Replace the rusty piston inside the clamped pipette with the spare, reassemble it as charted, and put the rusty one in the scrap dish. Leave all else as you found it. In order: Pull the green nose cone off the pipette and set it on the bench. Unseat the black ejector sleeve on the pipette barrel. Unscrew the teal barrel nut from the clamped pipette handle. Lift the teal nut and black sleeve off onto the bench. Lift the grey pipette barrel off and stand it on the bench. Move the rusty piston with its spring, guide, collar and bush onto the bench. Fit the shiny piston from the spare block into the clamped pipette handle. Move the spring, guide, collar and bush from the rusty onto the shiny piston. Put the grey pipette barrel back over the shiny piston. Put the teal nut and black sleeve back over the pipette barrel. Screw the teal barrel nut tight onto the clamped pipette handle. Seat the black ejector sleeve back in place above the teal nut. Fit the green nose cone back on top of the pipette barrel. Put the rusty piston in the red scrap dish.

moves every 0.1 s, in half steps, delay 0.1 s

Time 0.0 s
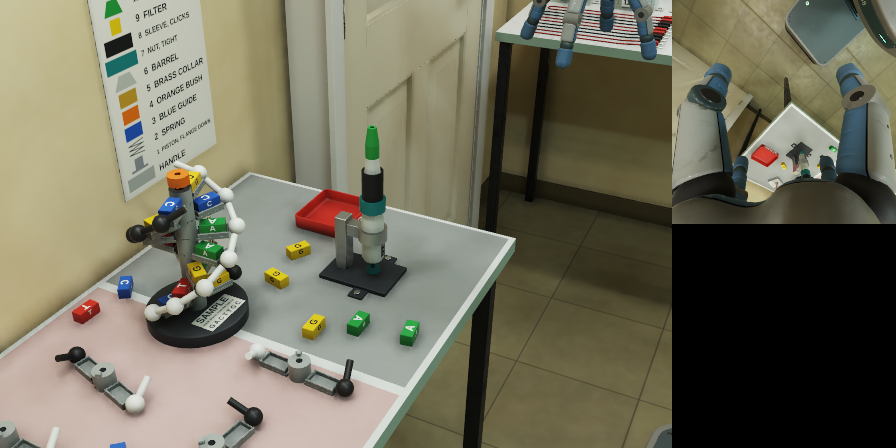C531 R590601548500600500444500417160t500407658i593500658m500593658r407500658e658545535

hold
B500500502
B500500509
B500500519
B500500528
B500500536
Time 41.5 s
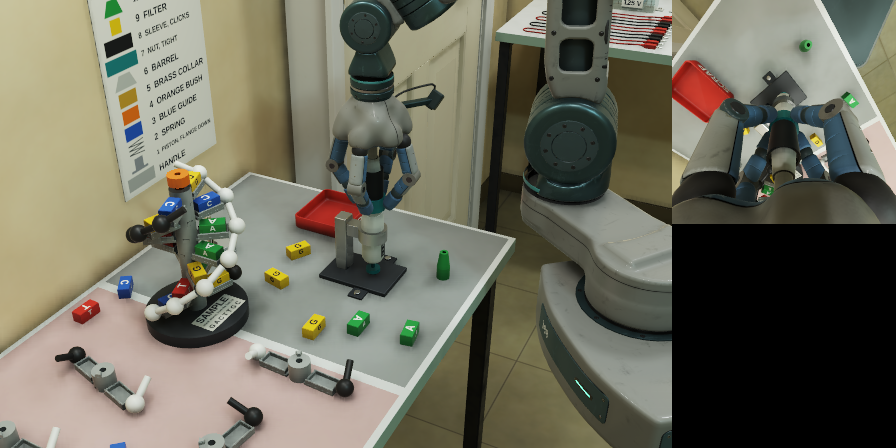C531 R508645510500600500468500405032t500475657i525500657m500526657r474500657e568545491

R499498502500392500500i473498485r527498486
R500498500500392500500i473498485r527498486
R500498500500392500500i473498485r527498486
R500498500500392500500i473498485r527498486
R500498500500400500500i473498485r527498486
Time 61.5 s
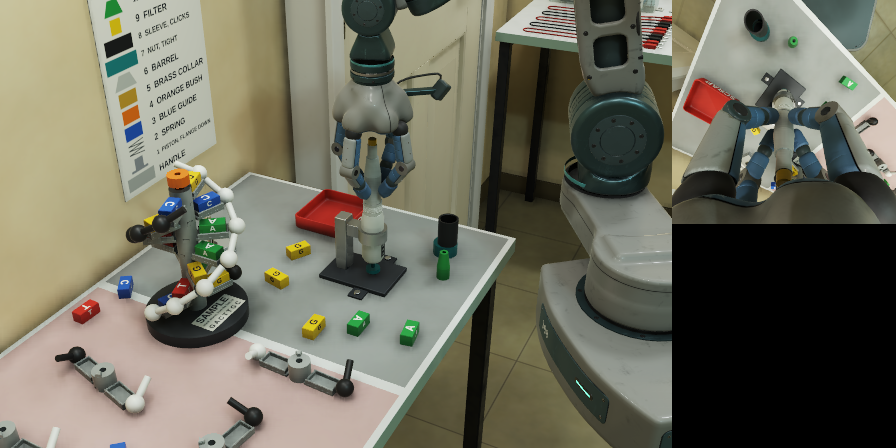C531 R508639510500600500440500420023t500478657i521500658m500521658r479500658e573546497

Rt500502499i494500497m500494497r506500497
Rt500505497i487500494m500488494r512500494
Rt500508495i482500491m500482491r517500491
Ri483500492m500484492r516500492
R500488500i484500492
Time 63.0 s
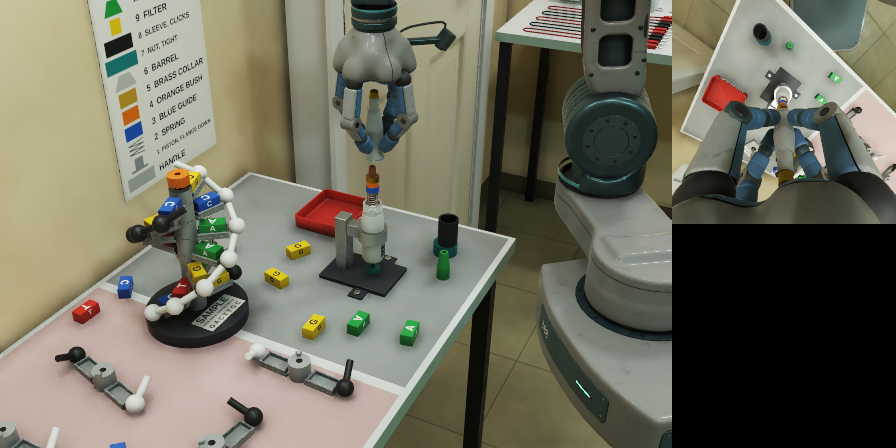C531 R509621509500600500439500421019t500481656i519500657m500519657r481500657e578545495

R560506441500522500500
R565530437498526499500
R560554441498528499500
R547578454498528499500
R531594468498526499500
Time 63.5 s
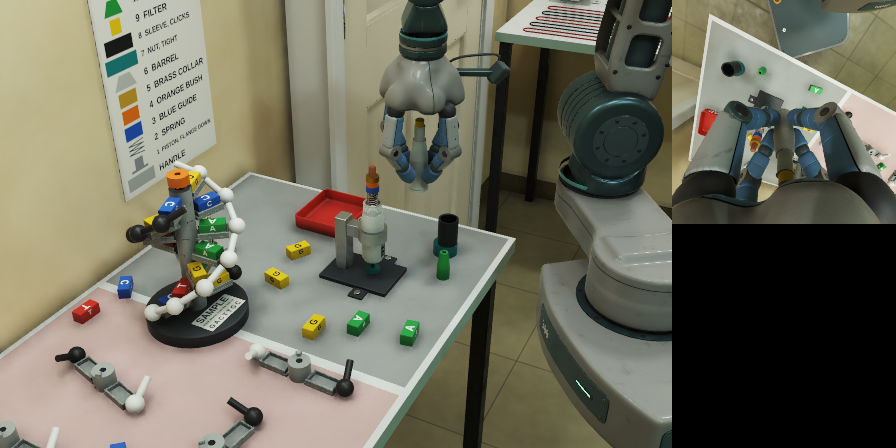C531 R524628494499600501423500437019t500481656i519500657m500519657r481500657e594545493

R517600482498526499500
R508602491498526499500
R504604498500528500500
R502606501500528500500
R500596500499522502500
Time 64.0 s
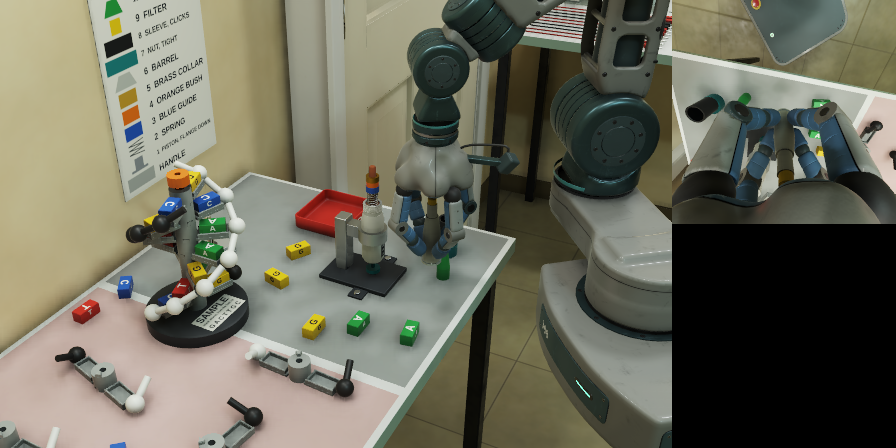C531 R528656491501600500409501458019t500481656i519500657m500519657r481500657e585545494

R500580500499516502500
R502560501
R499540502
R499522502
hold
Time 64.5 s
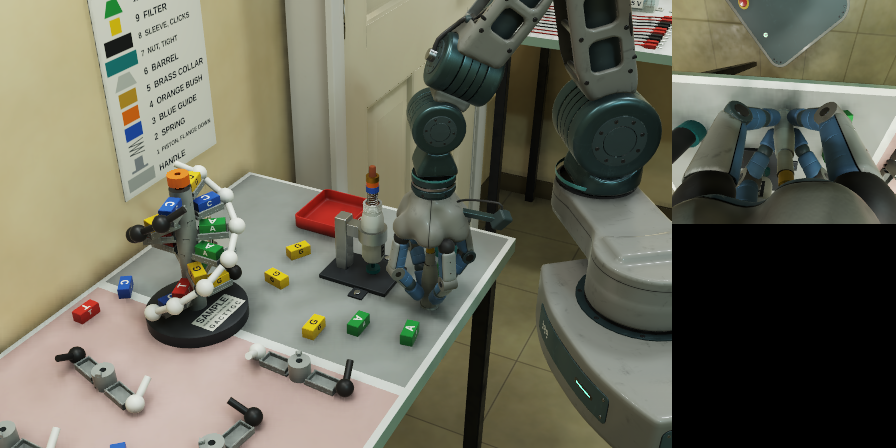C531 R528673491501600500406500467019t500481656i519500657m500519657r481500657e567547493

R500500500
hold
Rt500507497i485501493m500486493r514501494
Rt500503498i493500497m500494497r506500497
Rt500499500i501500500m500501500r499500500
Rt500497500i503500500m500503500r497500500
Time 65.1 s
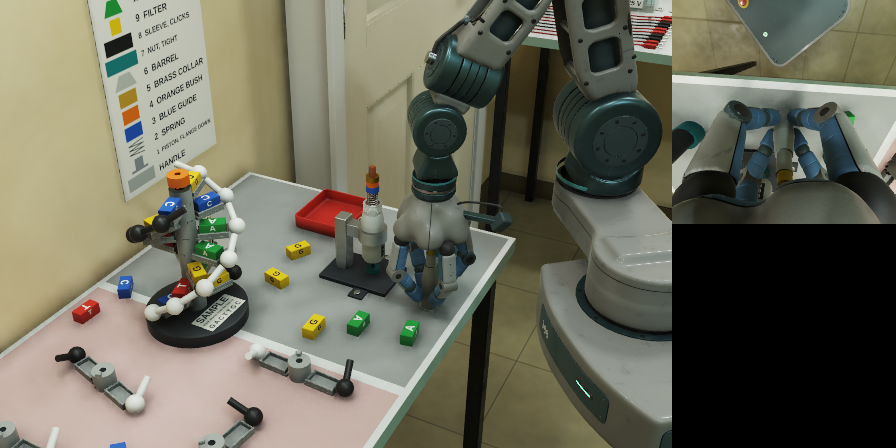C531 R528673491500600500406500467021t500480656i519500657m500519657r480500657e566547493

Rt500496500i504500500m500504500r496500500
Ri504500500
Ri504500500m500504500r497500500
R500498500t500499501i503500500r497500500
Rt500498501i502500500
Rm500502500e506504502
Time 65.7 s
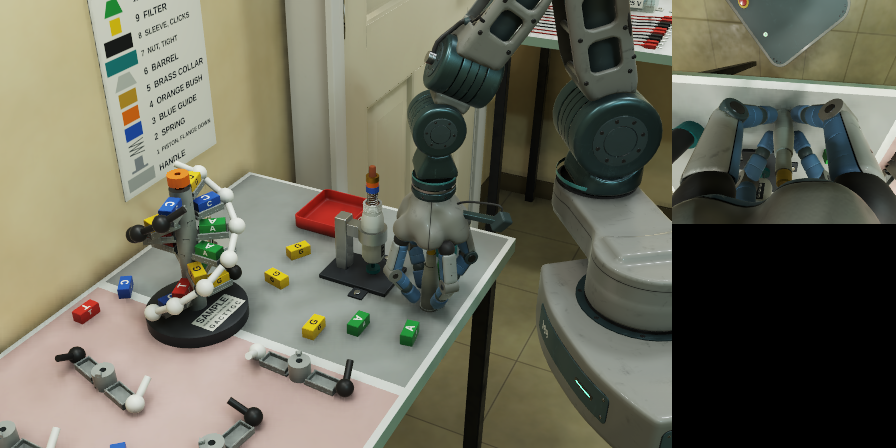C531 R528673491500600500406500467031t500475657i525500658m500525657r475500657e566547493

Rm500501500
R500486500
R498466499e544494502
R500448500e560496499
R502440501e565496500
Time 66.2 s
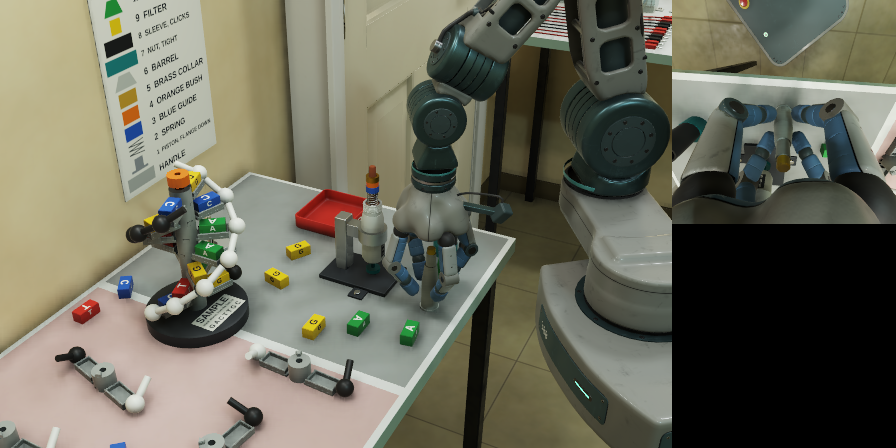C531 R527668491500600500406500467033t500474657i526500658m500526657r474500657e571547493

R500436500e557494497
R500438500
R498436499500498500500
R500434500500494500500
R500424500500484500500
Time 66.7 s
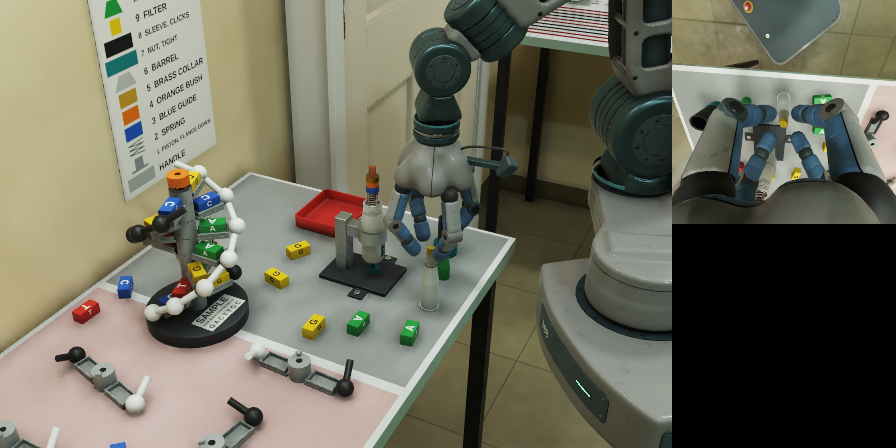C531 R528651491500600500406500466033t500474657i526500658m500526657r474500657e586545493

R497410501500474500500
R490404508501466498500
R482406517501464498500
R466428533499466497500
R451454549499468497500
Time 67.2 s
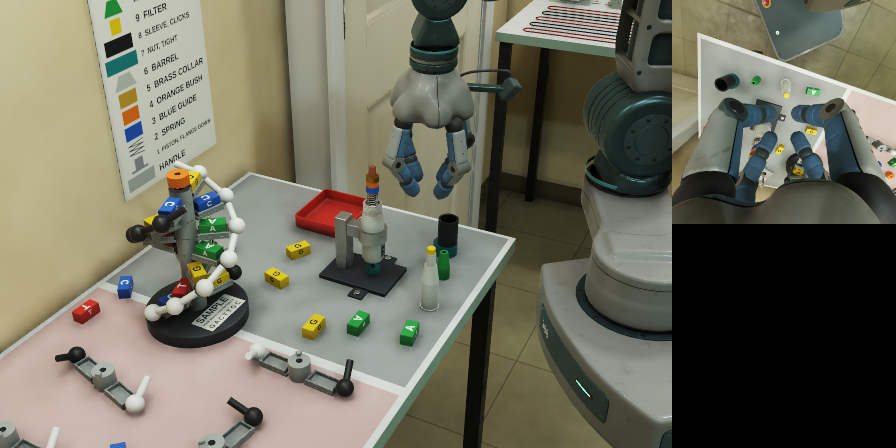C531 R525627493499600500418499442033t500474657i526500658m500526657r474500657e596545494

R436478561500466500500
R431492565502466501500
R441500557502470501500
R455502542502478501500
R475502524502488501500
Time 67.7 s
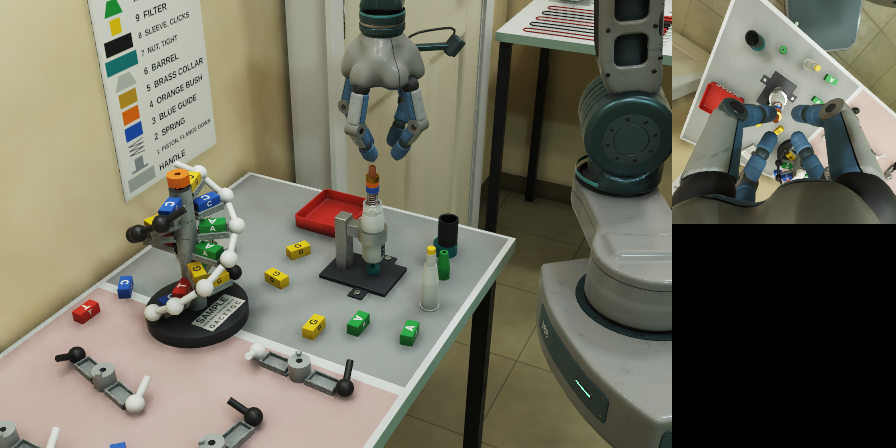C531 R510623508500600499438500422033t500474657i526500658m500526657r474500657e581545495

R489502510
hold
hold
R500514500
R500526500
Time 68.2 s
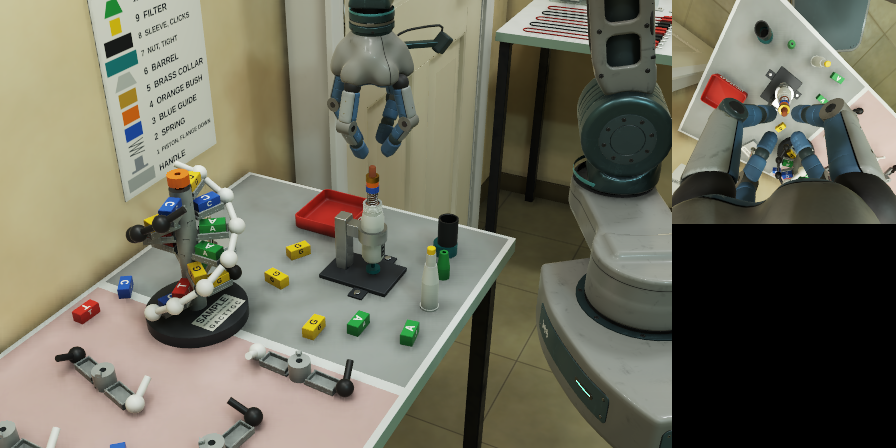C531 R508623510500600500441500420033t500474657i526500658m500526657r474500657e577546496

R500534500
R500536500
R500530500
R500520500
R500512500
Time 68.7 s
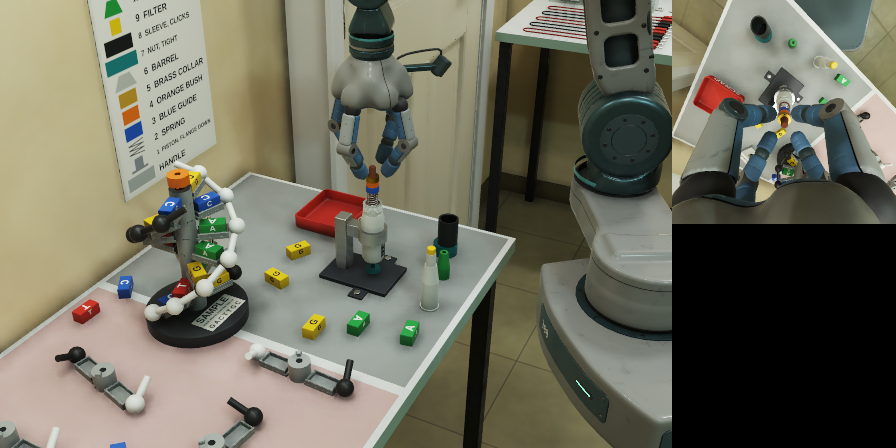C531 R507631510500600500441500420033t500474657i526500658m500526657r474500657e576546497

hold
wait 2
Rt500504500i495500500m500495500r505500500
hold
Rt500504500i495500500m500495500
Rt500505500i494500500m500495500r505500500
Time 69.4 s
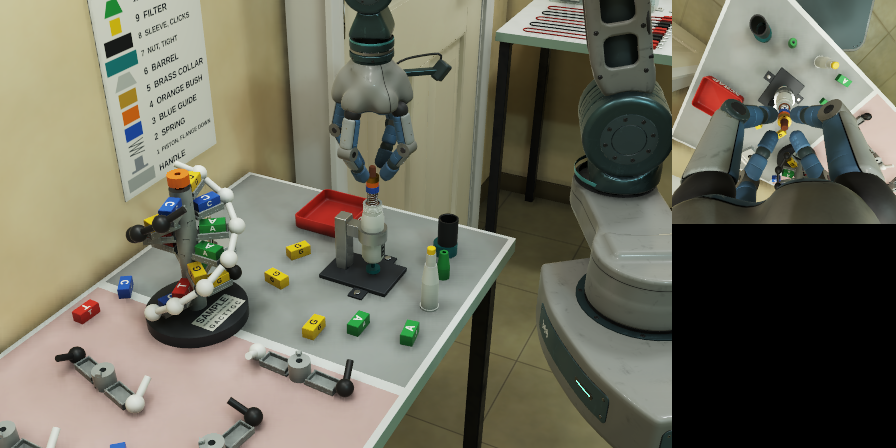C531 R508632510500600500440500420027t500477657i523500658m500523657r477500657e575546497

Ri495500500m500495500r505500500
Rt500505500i494500500m500495500r505500500
Rt500505500i494500500m500495500r505500500
Rt500505500i494500500m500495500r505500500
Rt500505500i494500500m500495500r505500500
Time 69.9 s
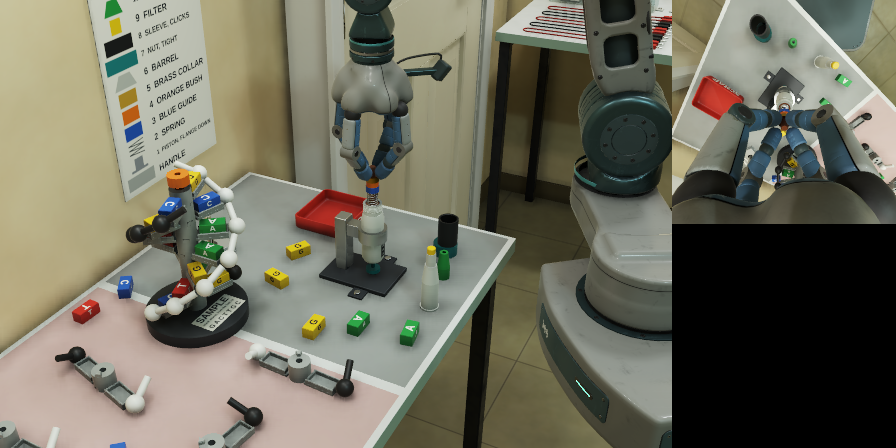C531 R508632510500600500440500420014t500484657i515500658m500516657r483500657e575546497

Rt500505500i494500500m500495500r505500500
Rt500503500i499500499m500499500r500500499
Rt500504497i492500495m500493496r507500496
Rt500508495i485500491m500486492r514500492
Rt500511493i480500488m500481488r519500489
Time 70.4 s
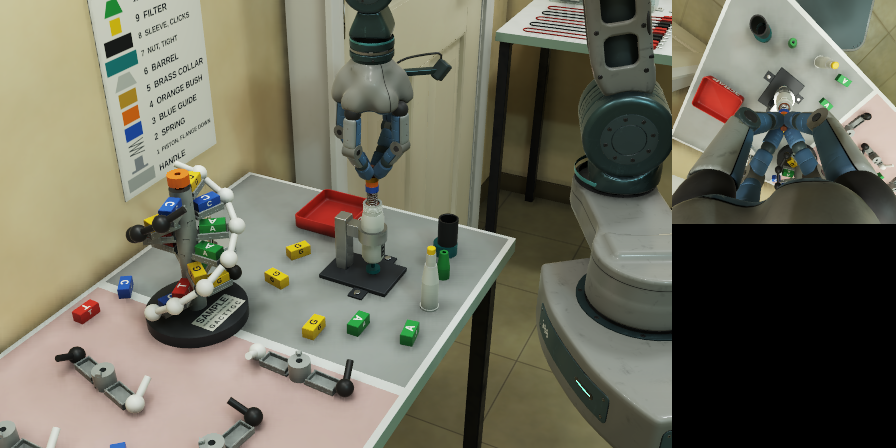C531 R508632510500600500440500420007t500488658i512500658m500513658r486500658e575546497

R501492498m500482489
R500478500
R504472508500502500500r517500490
R509474523500506500500
R516482544500512500500
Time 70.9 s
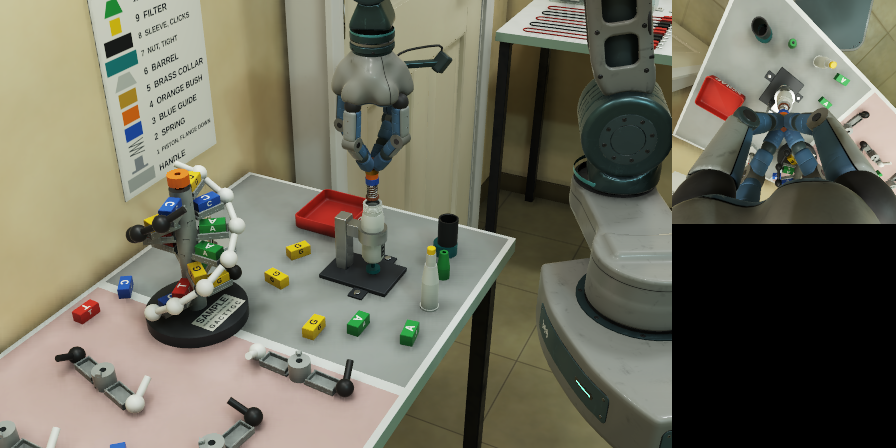C531 R508629511500600500440500420004t500489657i511500657m500512657r488500657e577546497

R524494569500516500500
R530516582500520500500e506510520
R532540583500522500500
R529562569500522500500
R519580551501522498500
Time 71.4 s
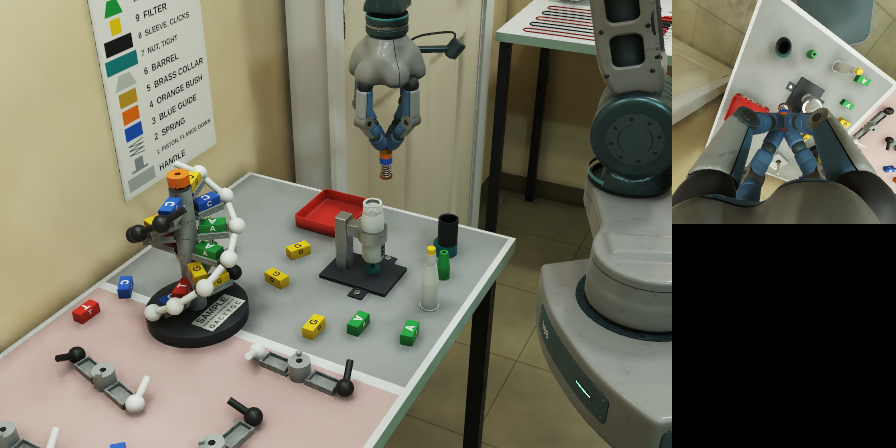C531 R514631528500600500428500430004t500489657i511500657m500512657r488500657e578547501

R513592535501522498500
R507598522502524501500
R505592511502520501500
R502580504502514501500
R500562500502508501500
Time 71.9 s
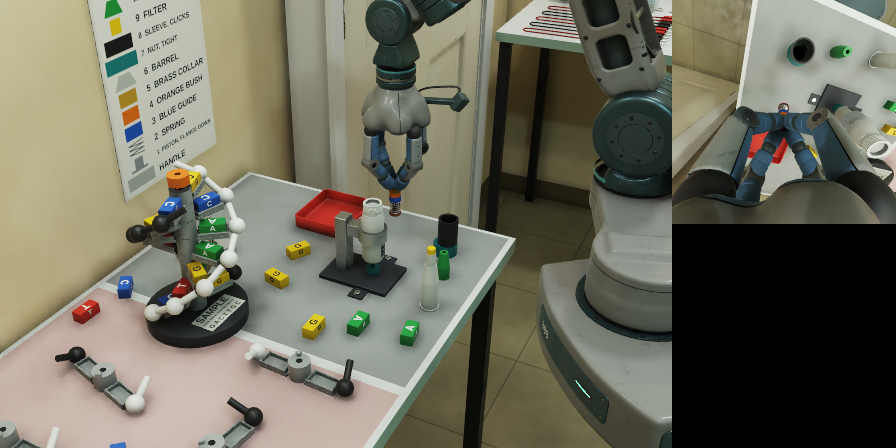C531 R518655537500600499416500446004t500489657i511500657m500512657r488500657e571551507

R501542498e486516510
R501522498e497512505
R500508500
hold
hold
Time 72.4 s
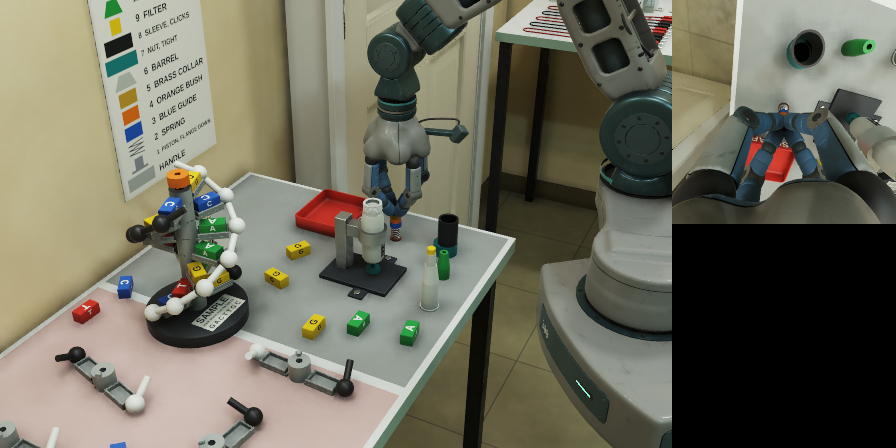C531 R518665538500600500414500449004t500489657i511500657m500512657r488500657e567555510

R501500498
Rt500505497i490500495m500491495r509500495
Rt500500501i501500500m500501500r499500500
R500498500t500498500i502500500m500502500r498500500
Rt500496500i504500500m500504500r496500500
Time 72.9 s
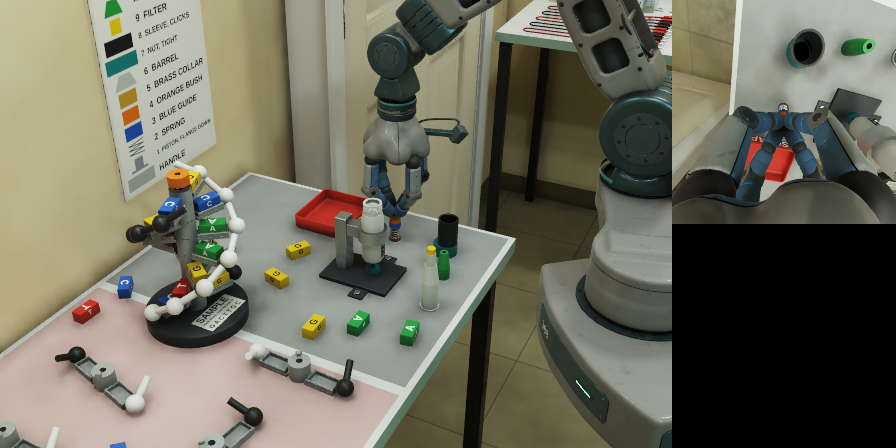C531 R518665537500600500414500449007t500488657i512500658m500513657r486500657e567555510

Rt500491499i511500499m500509499r491500499
Rt500491500m500508500r492500500
Ri507500500
Rt500498501r498500501
hold
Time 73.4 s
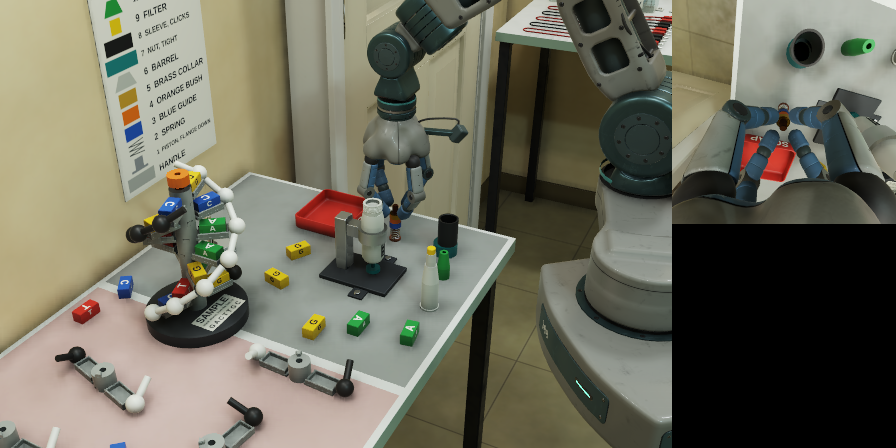C531 R518665537500600500414500449026t500477657i523500657m500522657r477500657e567555510

hold
R500490500
R500470500
R492460502500498500500
R481462504500496500500
R456470509500492500500
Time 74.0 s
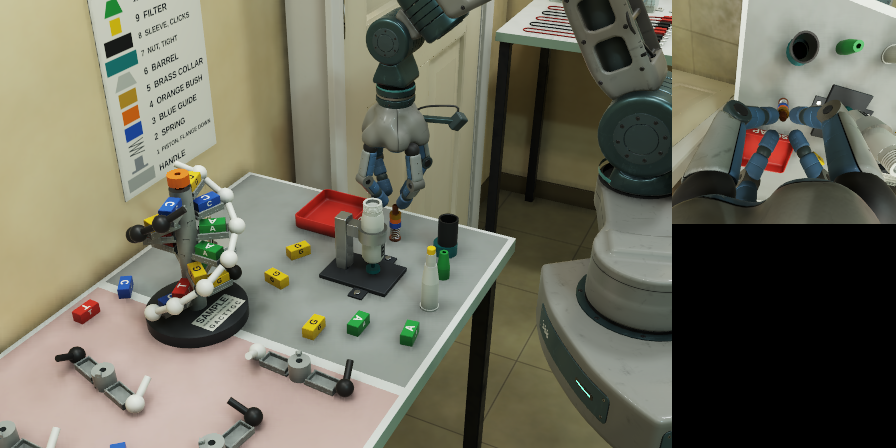C531 R517659538500600500414500448026t500478658i523500658m500522657r477500658e569553509

R428476515500488500500
R404484516500486500500
R394490512500484500500
R392492508500484500500
R392494503500484500500
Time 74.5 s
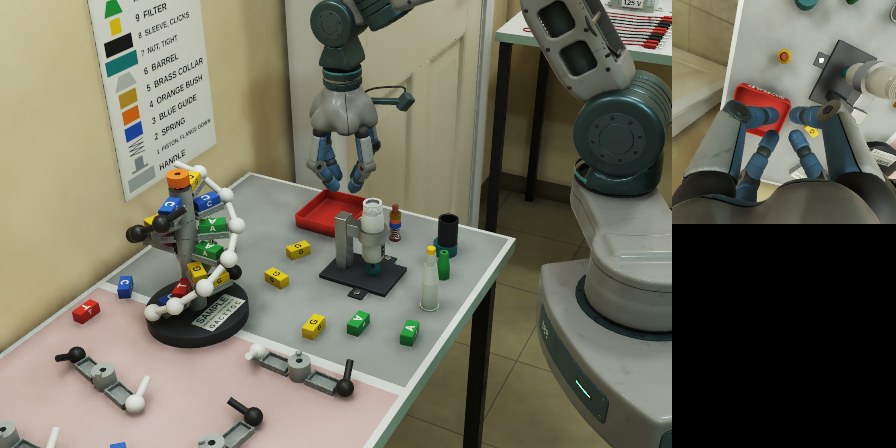C531 R495653541500600500421500438026t500478658i523500658m500522657r477500658e555557511

R392498496502484501500e417542506
R392500489502484501500
R393500485502484501500
R392500482502484501500
R397500475502486501500
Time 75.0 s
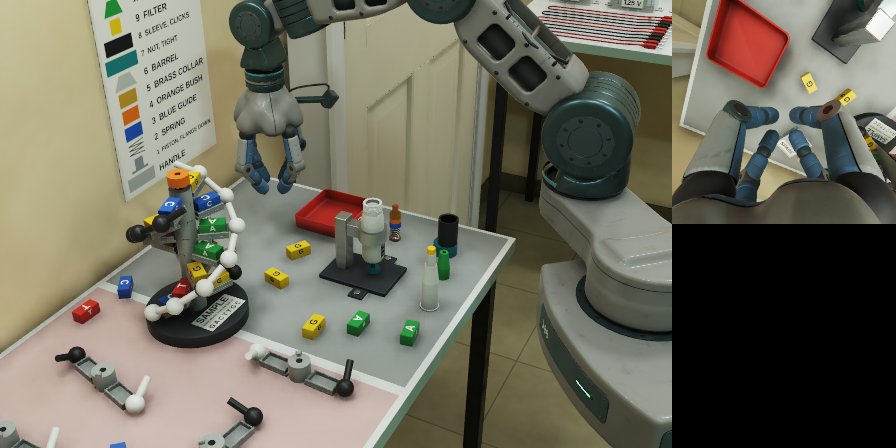C531 R466653539501600500432500427026t500478658i523500658m500522657r477500658e532568512

R402500471502486501500
R415500473501486503500
R438500478501490503500
R466500487500494500500
R484500495500498500500
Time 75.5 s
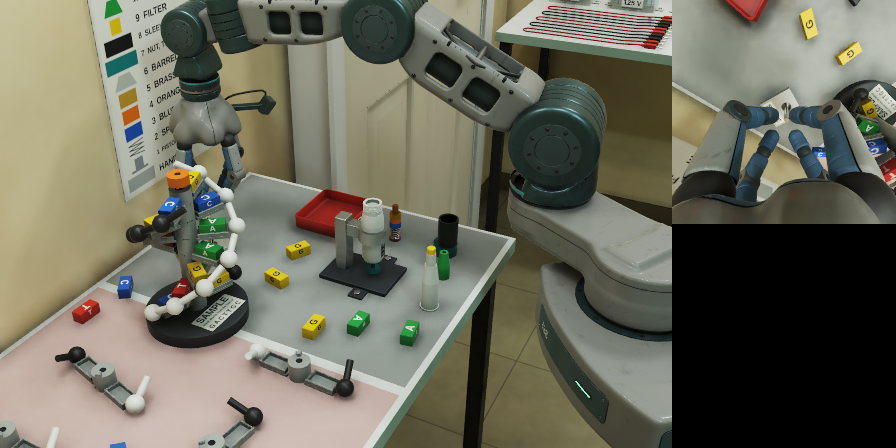C531 R444653532500600500440500420026t500478658i523500658m500522657r477500658e512579508

hold
hold
hold
R495514497
R492530495e494520501
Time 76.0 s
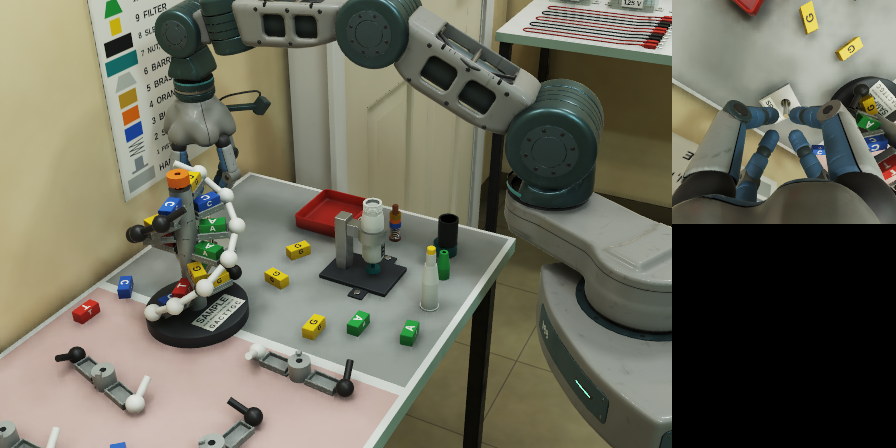C531 R443653532500600500440500420026t500478658i523500658m500522657r477500658e510580507

R493546496
R497552498
R500554500
R500552500
R500542500
